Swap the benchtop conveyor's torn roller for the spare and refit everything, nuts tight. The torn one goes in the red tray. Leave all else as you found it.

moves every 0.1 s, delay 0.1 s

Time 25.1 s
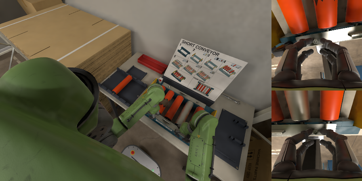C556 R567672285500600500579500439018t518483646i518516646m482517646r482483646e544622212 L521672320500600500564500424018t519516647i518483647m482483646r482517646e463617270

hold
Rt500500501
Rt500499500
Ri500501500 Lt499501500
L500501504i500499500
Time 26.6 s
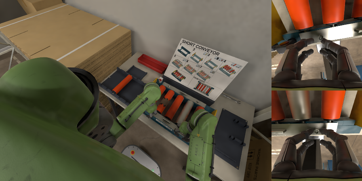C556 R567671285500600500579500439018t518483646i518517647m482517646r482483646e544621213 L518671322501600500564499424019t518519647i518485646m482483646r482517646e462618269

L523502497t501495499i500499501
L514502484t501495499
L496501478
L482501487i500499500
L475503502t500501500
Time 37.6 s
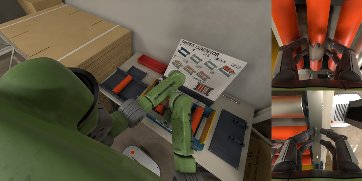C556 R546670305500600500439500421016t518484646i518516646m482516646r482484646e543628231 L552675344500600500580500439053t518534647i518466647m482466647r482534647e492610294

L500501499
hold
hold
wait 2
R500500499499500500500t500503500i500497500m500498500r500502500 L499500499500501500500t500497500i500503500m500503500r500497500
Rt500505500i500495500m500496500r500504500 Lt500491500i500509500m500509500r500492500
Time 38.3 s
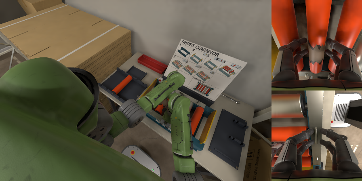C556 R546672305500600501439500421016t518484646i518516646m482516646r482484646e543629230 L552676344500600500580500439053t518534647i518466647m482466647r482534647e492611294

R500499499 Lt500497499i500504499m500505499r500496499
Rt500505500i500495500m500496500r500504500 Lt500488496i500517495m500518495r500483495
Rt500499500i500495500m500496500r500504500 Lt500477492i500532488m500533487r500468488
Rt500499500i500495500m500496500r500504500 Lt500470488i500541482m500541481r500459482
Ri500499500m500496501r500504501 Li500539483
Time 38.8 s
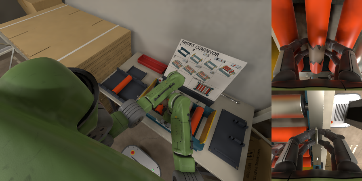C556 R546672305500600500439500421005t518489647i518510647m482511646r482489646e543628231 L552677344500600500579500439044t518530646i518470646m482471646r482530646e492611294

Rm500496501r500499500
Rm500498500 Li500539483m500540482
Rt500511495i500483492m500485492r500517492
Rt500521489i500469482m500471482r500531483
R500498500t500528483i500461472m500463472r500540472
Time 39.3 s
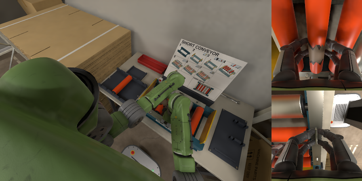C556 R546672305500600499439499421001t518490646i518507646m482507646r482490646e543628231 L552677344500600500579500439043t519529646i518471646m482471646r482529646e492611294

R500496500t500526484i500463473r500539473
R500492499r500538474
R500489499m500464474
R500485499t500525485 L499498498
R502482497 L498498497
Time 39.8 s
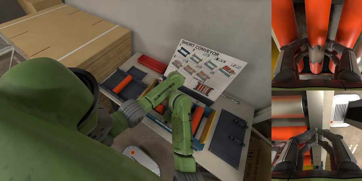C556 R546669305500600500439499421000t518491645i518506646m482506646r482491646e544627231 L552677344500600500579500439043t519529646i518471646m482471646r482529646e492611294

R507479493 L499495498498500501500
R514477488e503482492 L500492499496500503500e504497505
R522477482e502487495 L500490500494500504500e513492512
R528479477 L500490500494500505500
R534486473 L500491499495500505500
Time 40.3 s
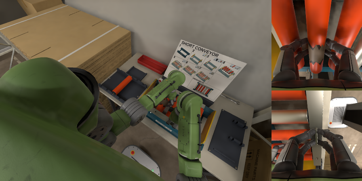C556 R553660300500600500439500421000t518491645i518506646m482507646r482491646e544623228 L551676343496600493579499439043t519529646i518471646m482471646r482529646e494611296

R538490470 L500491499496500504500
R539493469 L498493497497500502500
R537494470 L497495496
R528496477 L496497495
R519497484 L496495495
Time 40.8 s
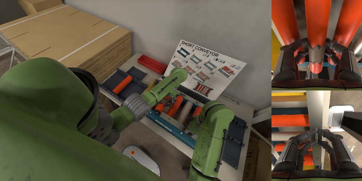C556 R572655285499600500439500421000t518491645i518506646m482507646r482491646e545619218 L550673342491599488579500439043t519529646i518471646m482471646r482529646e497607299

R509498492 L497493497
L499491499
L500486500
L500480500501500499500
L500474500503500498500
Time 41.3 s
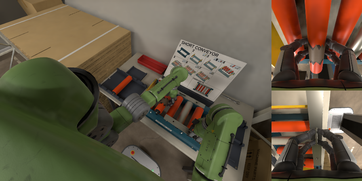C556 R576655283500600500439499421000t518491645i518506646m482507646r482491646e545618217 L550669342491599488579500439043t519529646i518471646m482471646r482529646e497606298

L501470501505500496500
L502469502506500495500
L502471503506500495500
L501478502505500497500
L500486501503500498500
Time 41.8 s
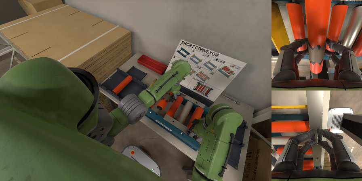C556 R576655283500600500439500421000t518491645i518506646m482507646r482491646e545618217 L551656344499600498579499439043t519529646i518471646m482471646r482529646e494602296

R500499499 L500493500
hold
hold
hold
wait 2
R498498499 L498497499
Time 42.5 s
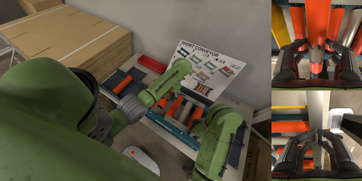C556 R576655283500600500439500421000t518491645i518506646m482507646r482491646e545618217 L552654344500600499579499439043t519529646i518471646m482471646r482529646e493601295

Re498492497
Re498492497
Re499495498
hold
B500501500
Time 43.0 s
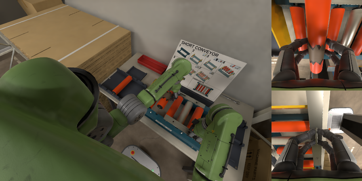C556 R575655283500600500439500421000t518491645i518506646m482507646r482491646e545617216 L551653344500600499579499439043t519529646i518471646m482471646r482529646e493601295

B503506500
R499499499i500463473m500465475r500538473 B507515500
B512526500
L497499503 B517536500
L496499504500500499500 B521546500
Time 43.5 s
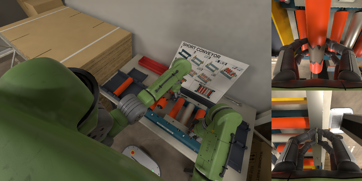C556 R575655284499600500439500421000t518491645i518506646m482507646r482491646e545617217 L551653345500600500579500439043t519529646i518471646m482471646r482529646e492601296

B524553500
B526558500
B528561501
B529563501
B529562500
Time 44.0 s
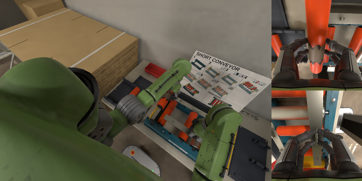C556 R576655283500600500439500421000t518491645i518506646m482507646r482491646e547617213 L552653344500600500579499439043t519529646i518471646m482471646r482529646e494601291

B527559500
B525554500
B521547500
B518539500
B513529500
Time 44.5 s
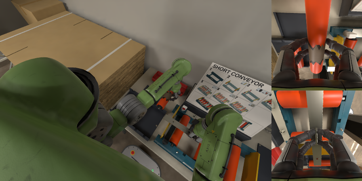C556 R576655282500600499439499421000t518491645i518506646m482507646r482491646e547617212 L552654343501600499579499439043t519529646i518471646m482471646r482529646e494601291

B508518500
hold
hold
hold
hold
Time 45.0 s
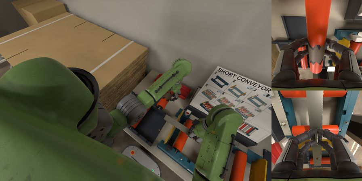C556 R576655282500600500439500421000t518491645i518506646m482507646r482491646e545617215 L552653343500600500579499439043t519529646i518471646m482471646r482529646e493601294

hold
hold
hold
hold
hold
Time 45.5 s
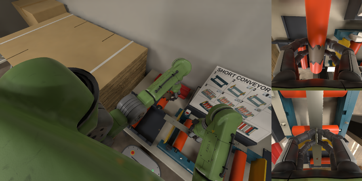C556 R576655282500600499439499421000t518491645i518506646m482507646r482491646e545617216 L551654344500600499579499439043t519529646i518471646m482471646r482529646e493601294

L500497498
L500498502501503500500
L500499508501508500500
L502499518502516500500
L504500526504523500500
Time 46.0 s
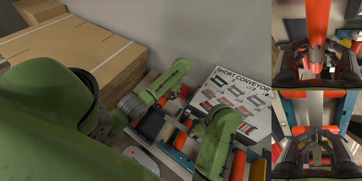C556 R575655283500600500439500421000t518491645i518506646m482507646r482491646e545617216 L552654346500600500574500433043t519529646i518471646m482471646r482529646e493602296

L505501532505529500500
L505501535505532500500t500472490
L507502538506535500500
L511503539507536500500
L517507538506535500500
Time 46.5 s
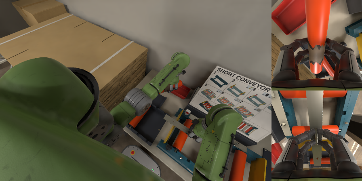C556 R575655283500600500439500421000t518491645i518506646m482507646r482491646e545617216 L556656364502600508528507404043t519529646i518471646m482471646r482529646e499604304

L522509538506534500500
L528513538507535500500
L532515538507536499500
L531517533506533499500
L526518528506529499500
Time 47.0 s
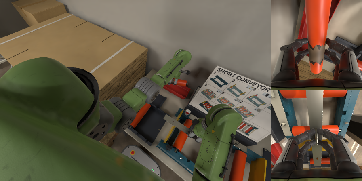C556 R575655282500600500439500421000t518491645i518506646m482507646r482491646e545617216 L569664384508599513467515407043t519529646i518471646m482471646r482529646e510601318

L518519519505523499500
Ri500462472m500465476r500539472 L511518512504517499500
L504513505503510499500
L500507501502505499500
L499502499
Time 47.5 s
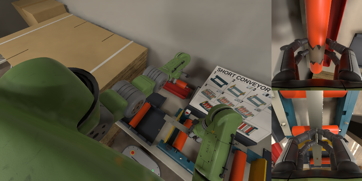C556 R575655282500600500439500421000t518491645i518506646m482507646r482491646e545617215 L577674392512598515440520423043t519529646i518471646m482471646r482529646e517593327

hold
hold
L498498498
L498498498501500499500
L498500499502500498500
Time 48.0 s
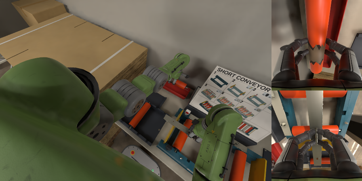C556 R575655282500600500439499421000t518491645i518506646m482507646r482491646e545617215 L577675392513598516439521423043t519529646i518471646m482471646r482529646e517593327

L499503499504499496500
L499509499505499495500
L498515498506499495500
L498517499
L499518499
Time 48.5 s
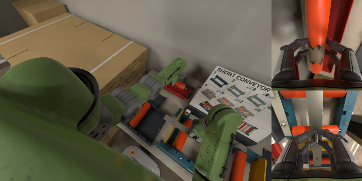C556 R575655282500600500439499421000t518491645i518506646m482507646r482491646e545617216 L577680393519595523442530424043t519529646i518471646m482471646r482529646e513603323

L500514500501500499500
L499512498
L499505498
L499502498t500479493i500531488m500531488r500469488
Lt500493499i500511498m500511498r500489498
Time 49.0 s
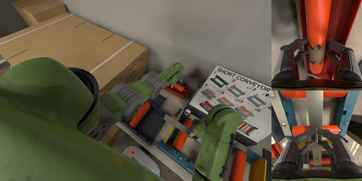C556 R575655282500600500439499421000t518491645i518506646m482507646r482491646e545617215 L577688393520595524442531425043t519529646i518471646m482471646r482529646e514602324

Lt500501500i500499500m500499500r500501500
Lt500501500i500499500m500499500r500501500
Lt500501500i500499500m500499500r500501500
Lt500501500i500498500m500499500r500501500
Lt500502500i500498500m500498500r500502500
Li500498500m500497500
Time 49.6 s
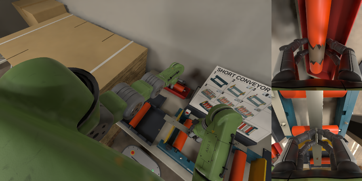C556 R575655282500600500439500421000t518491645i518506646m482507646r482491646e545617216 L577688393520595524442531425048t519532646i518468646m482468646r482532646e515601325

Lm500498500
Lm500499500
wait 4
L498498498
hold
Lm500499500
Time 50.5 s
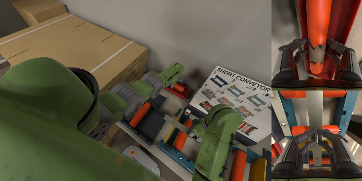C556 R575655283500600500439500421000t518491645i518506646m482507646r482491646e545617216 L577688393520595524442531425052t519534646i518467646m482467646r482534646e515601325

Li500499500
Lm500499500r500501500
Rt500524486m500466477 L498498498t500501500
L498494497i500499500m500499500
L497489496
L495482494
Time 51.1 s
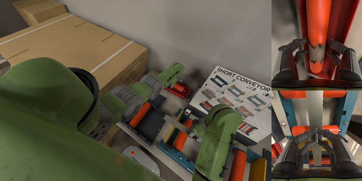C556 R575655282500600500439499421000t518491645i518506646m482507646r482492646e545617216 L577686393520595524442531425053t519535646i518466646m482465646r482534646e514603324

L492475492
L488471487499496500500
L482472481498491500500t500503500i500497500m500497500r500503500
L473478472496484500500
L465485465495477500500
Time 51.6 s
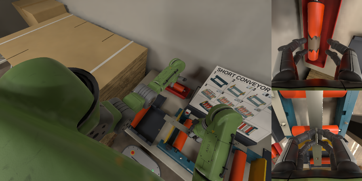C556 R575655282500600500439499421000t518491645i518506646m482507646r482492646e545617216 L571674386519595524449531420056t519536646i518464646m482464646r482536646e507611316

L459491459494470500500e474521469
Re501500501 L456493456493467500500e473518469
L456494456493467500500
L456495457492467500500
L456496457492467500500
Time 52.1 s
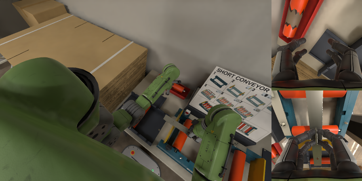C556 R575656283500600500439499421000t518491645i518506646m482507646r482492646e545618216 L550670366508597522498522402059t519538646i518463646m482463646r482537646e493622300

L455495457492466500500
L454495456492466500500
L454495455492466500500
L455495456492467500500
L457497458493469501500
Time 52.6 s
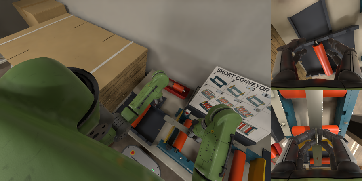C556 R576656283500600499439499421000t518491645i518506646m482507646r482492646e545618216 L526667343500599512553510416059t519538646i518463646m482463646r482537646e476622283

L463500464494474501500
L471504471495481501500
L481506480496489500500
L489506488e493503491
hold
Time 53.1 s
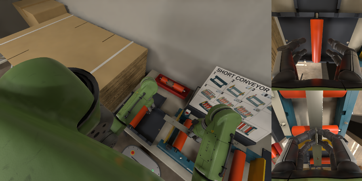C556 R576656283500600500439500421000t518491645i518506646m482507646r482492646e546618217 L511668329498600504579504438059t519538646i518463646m482463646r482537646e463618270

L499501498
hold
hold
L499500499
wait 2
L500501500
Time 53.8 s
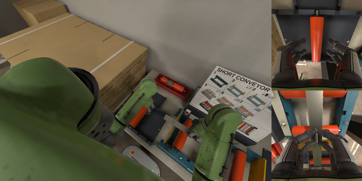C556 R576655283500600500439500421000t518491645i518506646m482507646r482492646e546617217 L511668328498600503579504438059t519538646i518463646m482463646r482537646e463618269

hold
hold
hold
L497503496
L494508493500499500500
Ri500462471m500466478r500539471 L491516489
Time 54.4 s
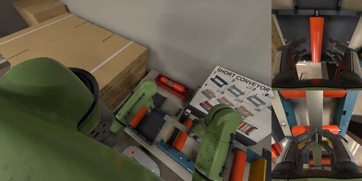C556 R576655283500600500439499421000t518491645i518506646m482507646r482492646e546617217 L511669328497600503579504438059t519538646i518463646m482463646r482537646e462618269

L489521487
L490524489
L493524494501500500500
L497522497
L499519499
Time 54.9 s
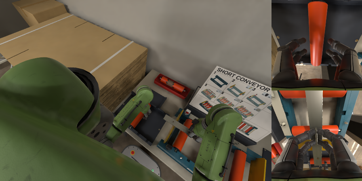C556 R576655283500600500439500421000t518491645i518506646m482507646r482492646e546617217 L506680324497600503579504439059t519538646i518463646m482463646r482537646e458622264

L499513500
L499508500
hold
hold
hold
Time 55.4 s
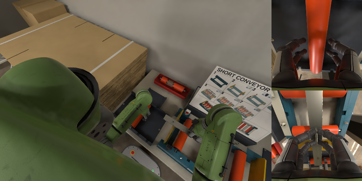C556 R576655283500600500439500421000t518491645i518506646m482507646r482492646e546617217 L506686324497600503579504439059t519538646i518463646m482463646r482537646e458624263

hold
Lt500498500i500503500m500503500r500498500
Lt500492500i500508500m500508500r500492500
Lt500488500i500512500m500512500r500488500
Lt500488500i500512500m500512500r500489500
Lt500496499i500507499m500507499r500493499
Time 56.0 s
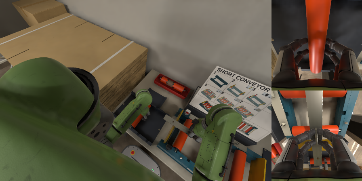C556 R576655283500600500439500421000t518491645i518506646m482507646r482492646e546617217 L506686324497600503579504439045t519530647i518469647m482469647r482531646e458624263

L499500499t500485495i500523492m500524492r500478493
Lt500474489i500538483m500538483r500463484
Lt500471488i500540481m500541481r500460482
Li500539482m500540482
L499497499t500472489
L499494499
L500488499
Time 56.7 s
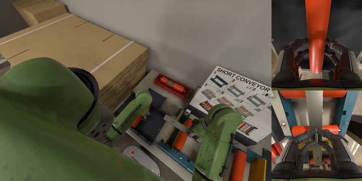C556 R576655283500600500439500421000t518491645i518506646m482507646r482492646e546617217 L506686323497600503579504439042t519529646i518471646m482471646r482529646e457624263

L500480499
L500471500
L500461500
L502455500e504488505
L504454501e507491509
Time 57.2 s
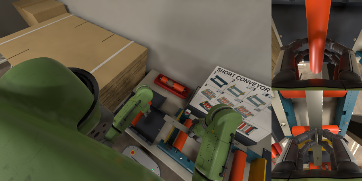C556 R576655283500600499439499421000t518491645i518506646m482507646r482492646e546617217 L506673323497600504579504439042t519529646i518471646m482471646r482529646e458620263

Re500500500 L512461504e512492515
Re500501500 L521469508499500500500e518492521
L532480512
L540487516499500499500
L544491517
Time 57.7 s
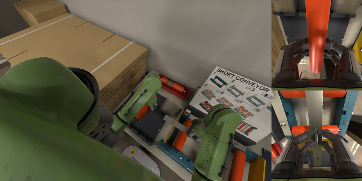C556 R576656283500600500439500421000t518491645i518506646m482507646r482492646e546618217 L517659327497600503579504439042t519529646i518471646m482471646r482529646e465616271

L546492517499500498500
L546493516
L545493516
L541493515500500498500
L535494513
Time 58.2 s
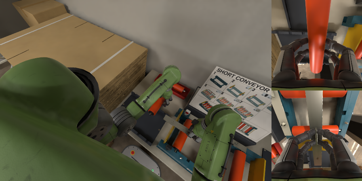C556 R576656283500600500439500421000t518491645i518506646m482507646r482492646e545618216 L540656336498600501579502439042t519529646i518471646m482471646r482529646e482612286

L525495509
L515496505
L506497502
L501498499500500499500
hold
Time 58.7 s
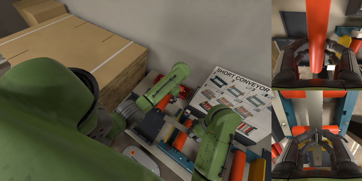C556 R575656283500600500439500421000t518491645i518506646m482507646r482492646e545618216 L549655340499600500579501439042t519529646i518471646m482471646r482529646e491609292

L499497499
hold
B498495500
B493485500
B488473500
